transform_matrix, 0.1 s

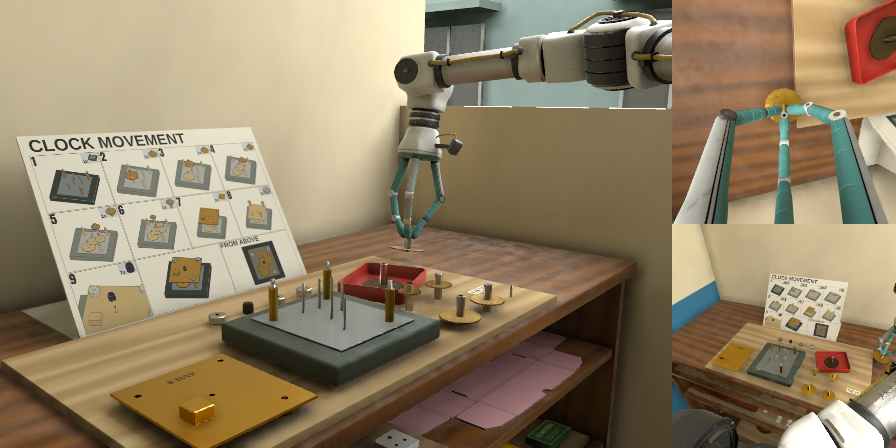R 730 -422 63, 0 19 -98, 57 81 16, 8, tips 0 -10 200, 10 6 199, -8 5 200. Base. Camera 31 577 320, 65 -73 -20, -75 -67 0
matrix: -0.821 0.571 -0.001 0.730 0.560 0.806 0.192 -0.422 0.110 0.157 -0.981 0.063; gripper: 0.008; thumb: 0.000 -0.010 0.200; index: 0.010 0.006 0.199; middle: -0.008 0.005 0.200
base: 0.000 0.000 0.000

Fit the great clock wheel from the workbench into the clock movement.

matrix: -0.844 0.536 0.002 0.729 0.528 0.830 0.181 -0.421 0.095 0.154 -0.984 0.110; gripper: 0.000; thumb: 0.000 -0.003 0.197; index: 0.002 0.001 0.197; middle: 0.000 -0.001 0.196
